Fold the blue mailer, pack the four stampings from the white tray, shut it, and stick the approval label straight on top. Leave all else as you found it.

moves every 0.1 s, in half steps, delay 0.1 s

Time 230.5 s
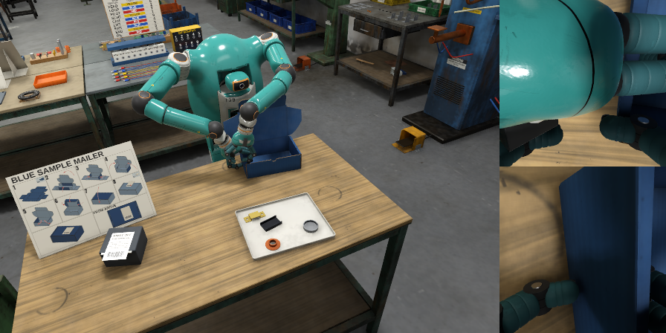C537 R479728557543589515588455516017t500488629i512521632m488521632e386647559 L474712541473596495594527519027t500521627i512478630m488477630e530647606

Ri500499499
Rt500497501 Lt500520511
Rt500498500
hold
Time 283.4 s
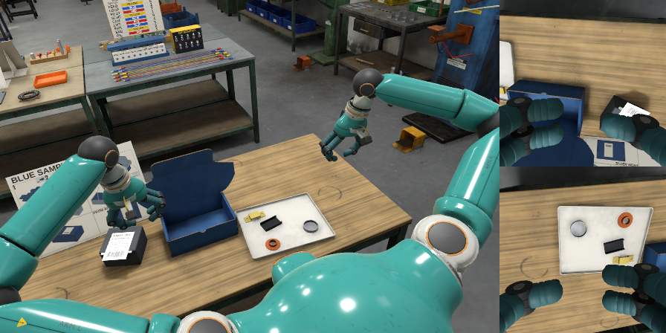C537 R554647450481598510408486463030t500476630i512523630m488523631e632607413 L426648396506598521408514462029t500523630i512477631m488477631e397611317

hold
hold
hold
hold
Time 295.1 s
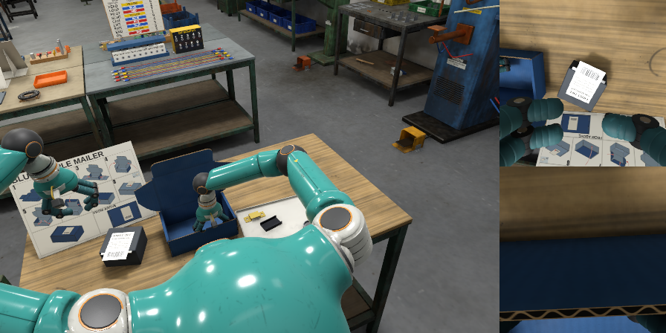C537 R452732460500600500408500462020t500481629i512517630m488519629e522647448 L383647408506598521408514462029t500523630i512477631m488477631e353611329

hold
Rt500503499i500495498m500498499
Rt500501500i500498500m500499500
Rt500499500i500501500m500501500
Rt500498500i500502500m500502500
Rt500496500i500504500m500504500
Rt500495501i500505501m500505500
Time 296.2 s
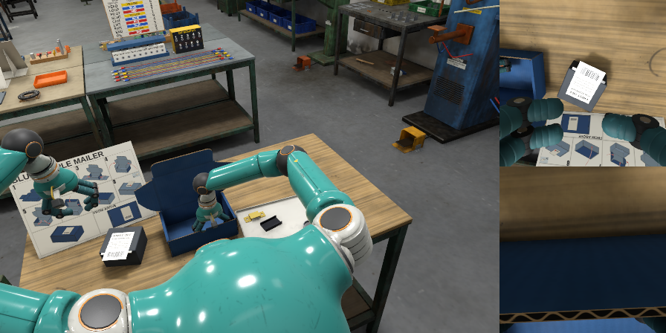C537 R452732460500600500408500462030t500476629i512522630m488524630e522647448 L383647409506598521408514462029t500523630i512477631m488477631e353611329

R501502497i500506502m500502501
R501486497m500502501
R501462497503500501500
R501432497505500502500t500501500i500499500m500499500
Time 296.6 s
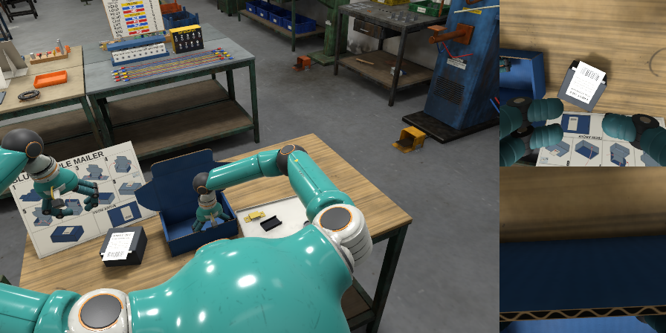C537 R453731460500600500408500462038t500472630i512528631m488526631e522646448 L383648409506598521408514462029t500523630i512477631m488477631e353611329

R502412495505500502500t500503499i500496499
R500398496505500502500e518436502
R500398496505500502500e515434499
R501436497
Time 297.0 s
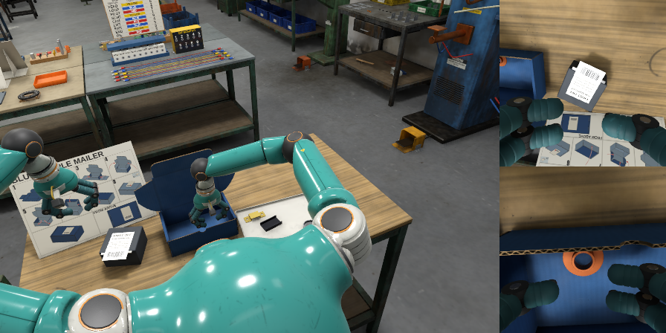C537 R453712459498600505408500462035t500474630i512526631m488525631e526635449 L383647409506598521408514462029t500523630i512477631m488477631e353611329

Ri500499500
hold
R500500500
hold
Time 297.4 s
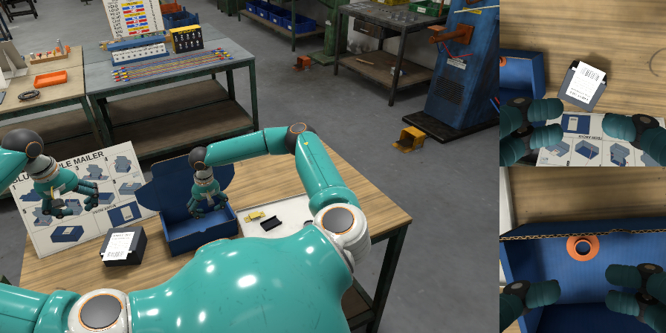C537 R453704459497600506408500462034t500474629i512525631m488525631e528630449 L383648409506598521408514462029t500523630i512477631m488477631e353611329

Rt500494506i500505506m500505506
Rt500480515i500521515m500520515
Rt500463517i500538516m500538516
Rt500462511i500542510m500542510
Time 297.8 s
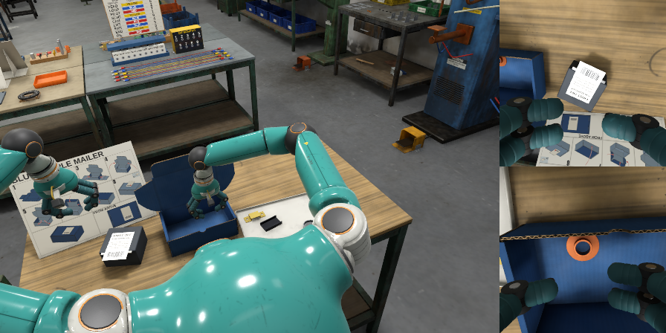C537 R453704459497600506408500462045t500468636i512531637m488531637e528630449 L383647409506598521408514462029t500523630i512477631m488477631e353611329

Rt500468502
Ri500515499m500515499
hold
hold
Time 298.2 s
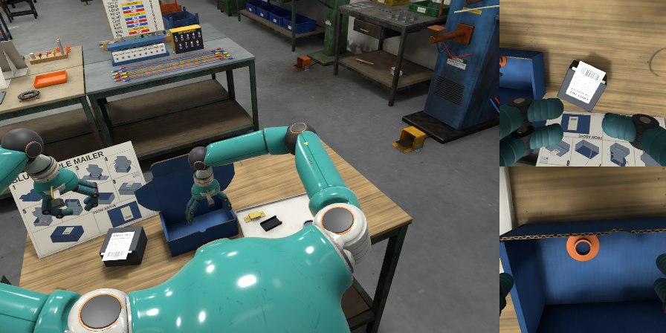C537 R453704459497600506408500462126t500427646i512572647m488572647e528630449 L383647409506598521408514462029t500523630i512477631m488477631e353611329

hold
Lt500506506i500494506m500494506
Lt500521515i500478515m500478515
Lt500535517i500460517m500460517
Lt500541511i500456510m500456510
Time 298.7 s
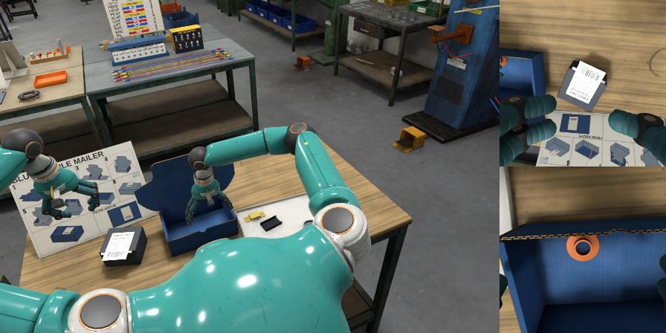C537 R453704459497600506408500462126t500425645i512574647m488574647e528630449 L383647409506598521408514462053t500535640i512465641m488465641e353611329

Lm500469502
Lt500520498i500484498m500485498
hold
hold
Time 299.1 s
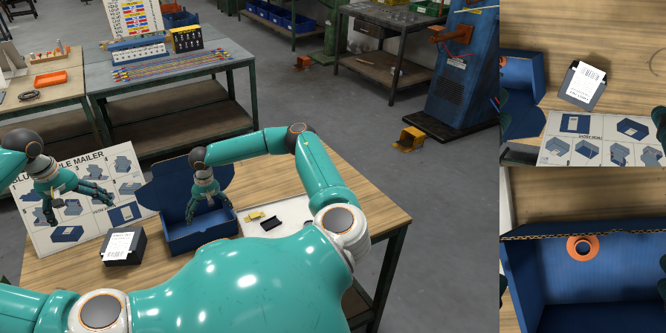C537 R453704459497600506408500462126t500425645i512574647m488574647e528630449 L383647409506598521408514462126t500574646i512427647m488427647e353611329

R555500503500518500500t500505500i500496500m500496500 Lt500497499i500504500m500503500
R612498506498538501500t500513500i500488500m500488500 Lt500488500i500512500m500511500
R633498507496546501500 Li500512500m500511500
R633498505496546500500t500510500i500489500m500489500e619482486 Lt500490499i500511499m500510499
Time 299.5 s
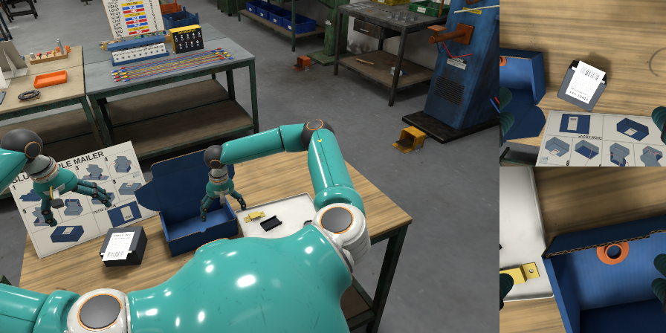C537 R468704460498600506402499479116t500433646i512566647m488566647e539629449 L383647409506598521408514463116t500567646i512434647m488434647e353611329

R631500506496546500500t500507500i500489500m500489500e615480477 Lt500493499i500511499m500510499
R627498507496546500500t500506500i500489500m500489500e614484467 Lt500494500i500511500m500510500
R631498506496546500500t500505500i500489500m500489500e608484457 Lt500495500i500513500m500512500
R631498506496544500500t500506500i500489500m500489500 Lt500494500i500513500m500512500
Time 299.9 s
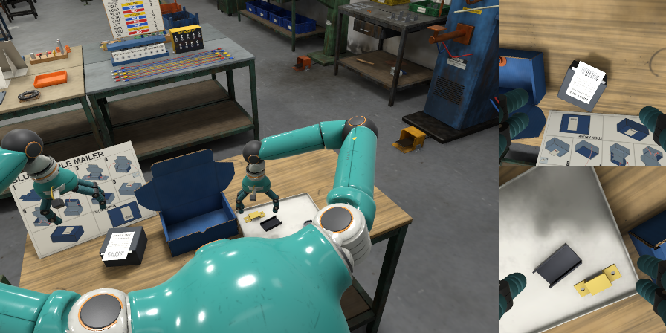C537 R497703461499600504401498515094t500442646i512553647m488553647e566625444 L383647409506598521408514462095t500558646i512447646m488446647e353612329

R629500506496544500500t500507500i500489500m500489500 Lt500493500i500512500m500511500
R629502506496546500500t500508500i500496500m500496500 Lt500492500i500512500m500512500
R624508506496544500500t500509500i500496500m500496500 Lt500491500i500512500m500512500
R611522505497538499500t500509500i500497500m500497500 Lt500491500i500512500m500512500
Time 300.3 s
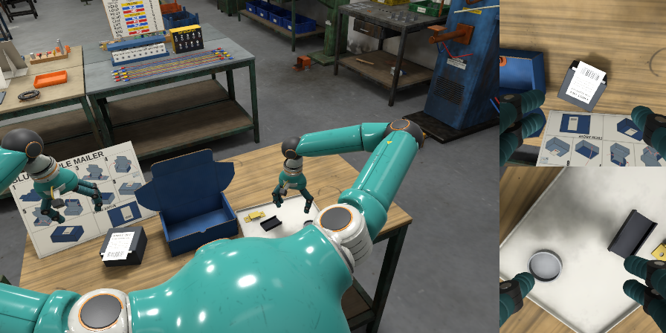C537 R530704462499600501414499551075t500451646i512544647m488544647e593622427 L383647409506598521408514462070t500549646i512463646m488461647e353611329

R568544504497524499500t500498500i500499500m500499500 Lt500491500i500512500m500512500
R527556503499510498500t500500499i500496500m500496500 Lt500491500i500512500m500512500
R505538502t500500499i500498500m500498500 Lt500489500i500505500m500511500
Rt500504500 Lt500488500i500505500m500506500
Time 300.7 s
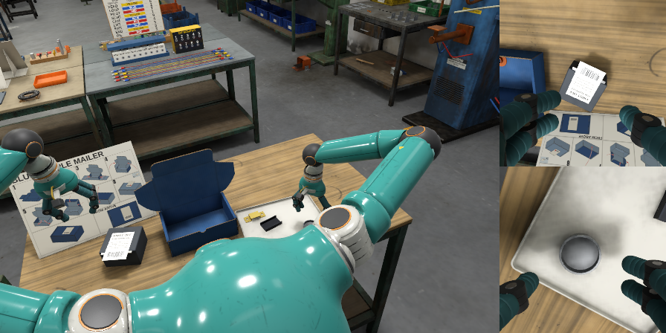C537 R539713463500600500421500561070t500453645i512540647m488540647e596624425 L383648409506598521408514462046t500538646i512476646m488475647e353611329

Rt500505500 Lt500488500i500503500m500504500
R499500498t500503500i500497499m500497499 Lt500488500
Rt500503500i500500499m500500499 Lt500493498i500507498m500507498
Rt500503500i500498500m500498500 Lt500497500i500501500m500501500
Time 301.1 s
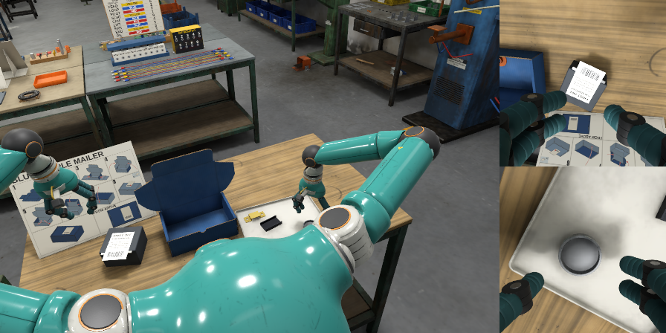C537 R539713463500600500421500561065t500457645i512539647m488539647e596624425 L383647409506598521408513462030t500526646i512478646m488478647e353611329

Rt500501500i500501500m500501500 L499502503t500494498i500504499m500505499
L499502503t500485495i500509497m500509497
R498502501i500501500m500501500 L499502503t500498500i500501500m500501500
Lt500503502i500496501m500496501
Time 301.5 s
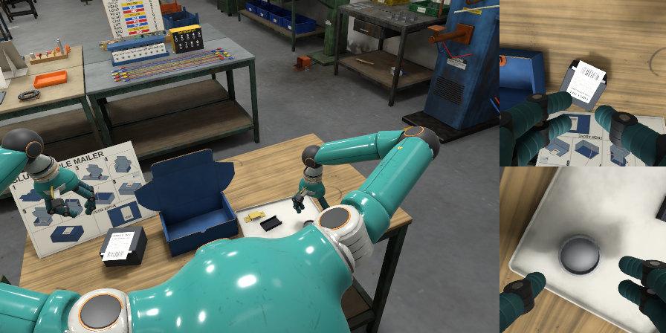C537 R539714463500600500421500561063t500459645i512539646m488539646e596624425 L382648409506598521408513462011t500515642i512486644m488486645e353611330

R500500500
Lm500495501
R502506499 Li500498501
R503536497
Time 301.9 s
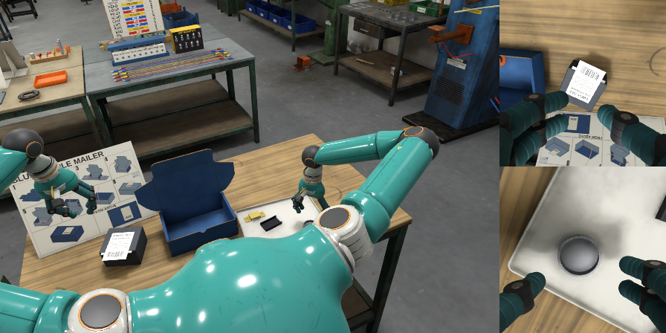C537 R539714463500600500421500561064t500459645i512539646m488539646e596624425 L382648409506598521408514462025t500522646i512480646m488480646e353611330

R504560494e494514511
R504558494
R502542499
R502532499
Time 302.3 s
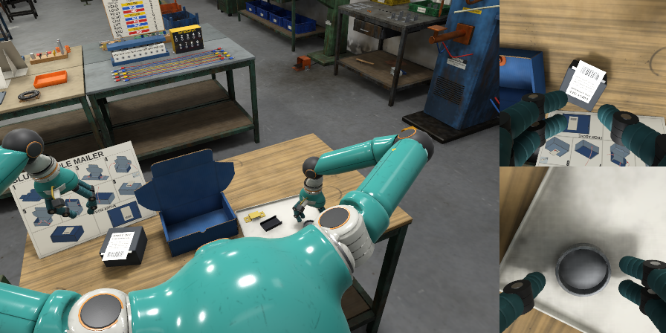C537 R540725462500600500420500561064t500459645i512539646m488539646e594627427 L382648409506598521408513462026t500522646i512479647m488479646e353611330

R500520500
R500510500
hold
Ri500502500m500502500
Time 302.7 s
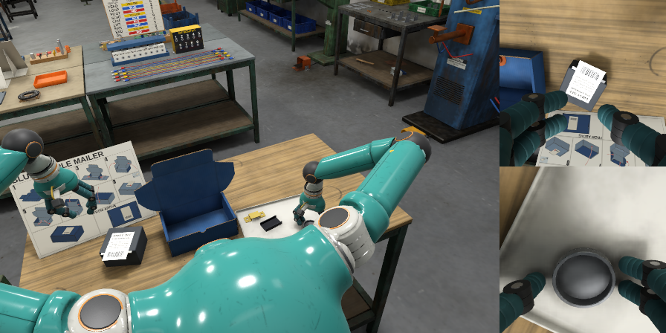C537 R540728462500600500421500561063t500459645i512539646m488539646e594629428 L382648409506598521408514462026t500522646i512479647m488479646e353611329

Ri500502501
Rm500502501
R500504500
R500502500t500500501m500502501
Ri500503501
R500502500
hold
Ri500502500
Rt500505500i500496500m500496500
Ri500495500m500495500
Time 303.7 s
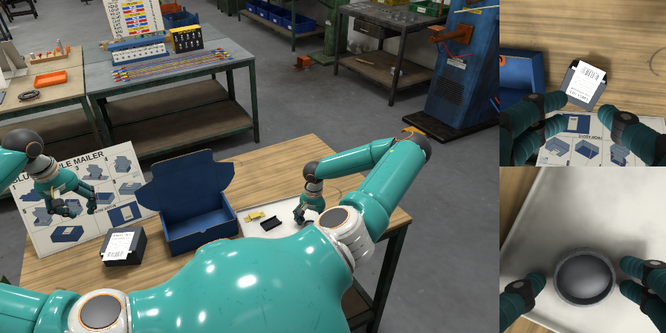C537 R540728462500600500421500561064t500459646i512540647m488540647e594629428 L382648409506598521408514462026t500522646i512479647m488479646e353611330

hold
Rt500505500i500495500m500495500
Rt500505500i500495500m500495500
Rt500506500i500495500m500495500
Rt500506500i500495500m500495500
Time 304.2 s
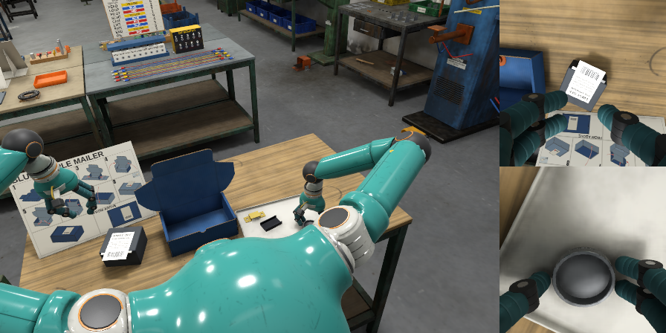C537 R540728462500600500421500561055t500464646i512535647m488535647e594629428 L382648409506598521408514462026t500522646i512479647m488479646e353611330

Rt500506500i500494500m500494500
Rt500506500i500494500m500498500
Rt500502499i500499499
Rt500509498i500495499m500494499
Rt500514496i500490498m500490498
Rt500518495i500488497m500487497
Ri500488497
Ri500487497m500487497
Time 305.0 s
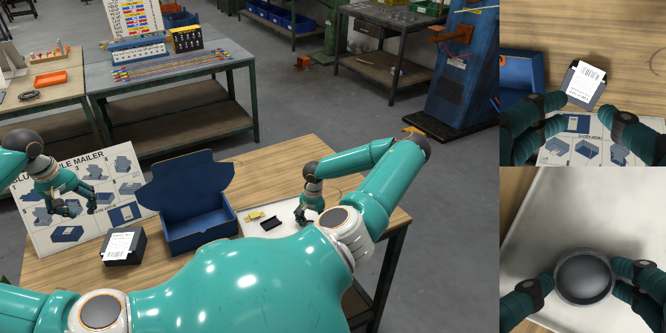C537 R540728462500600500421500561045t500469645i512531647m488532647e594629428 L382648409506598521408514462026t500522646i512479647m488479646e353611330

R501496497
R501490497
R498478501
R500466500
R500452500
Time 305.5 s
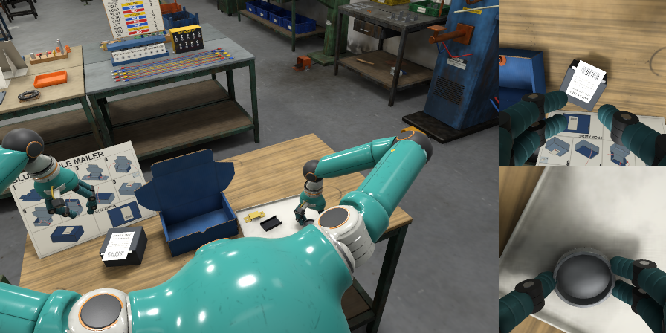C537 R540725462500600500421500561045t500469645i512531647m488532647e594628427 L382648409506598521408513462026t500522646i512479647m488479646e353611330

R500446500
R500466500
hold
hold
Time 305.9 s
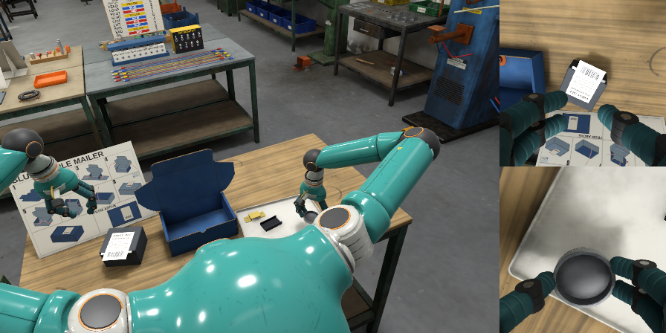C537 R540716462500600500421500561045t500469645i512531647m488532647e596624425 L382648409506598521408514462026t500522646i512479647m488479646e353611329

hold
R478454498500494500500
R451416495500486500500
R415436492502476499500
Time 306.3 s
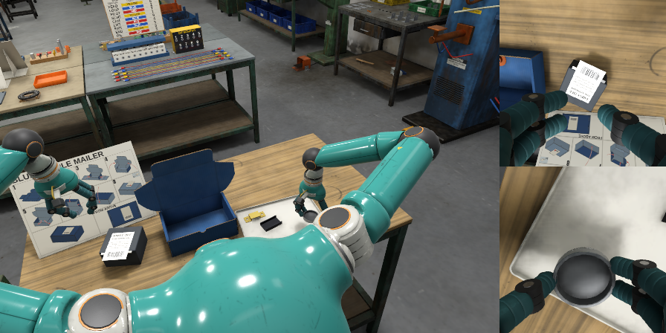C537 R538712462500600500419500559045t500469645i512531647m488532647e596624425 L383648409506598521408513462026t500522646i512479647m488479646e353611330

R384478489502466499500e431500561
R370496490502462499500
R370496490504464500500
R371496487504464500500
